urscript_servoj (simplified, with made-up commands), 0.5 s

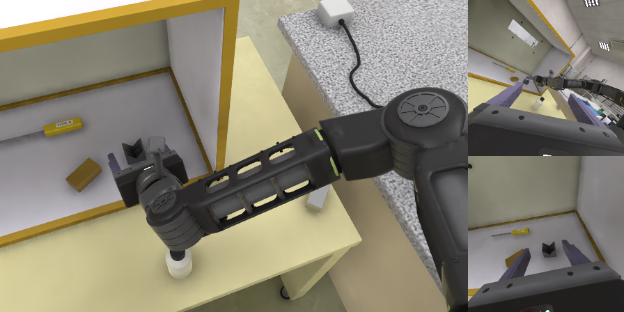R joints -118 -77 -126 112 13 -70 105, 634 -331 100, 74 -38 -55, -46 -89 0, 77. L joints 40 35 7 133 73 66 32, 418 87 265, 36 -93 -7, -83 -36 42, 110. Torso joints 522. Camera 284 -86 771, 25 -45 -86, -82 -57 7
right: servoj([-2.0535, -1.3441, -2.1963, 1.9535, 0.2348, -1.2223, 1.8245])
right: rq_move(77)
left: servoj([0.7063, 0.6100, 0.1291, 2.3192, 1.2690, 1.1581, 0.5503])
left: rq_move(0)
set_torso([0.522])

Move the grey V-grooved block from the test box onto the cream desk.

right: servoj([-2.0647, -1.3668, -2.1994, 1.9120, 0.2372, -1.2214, 1.8242])
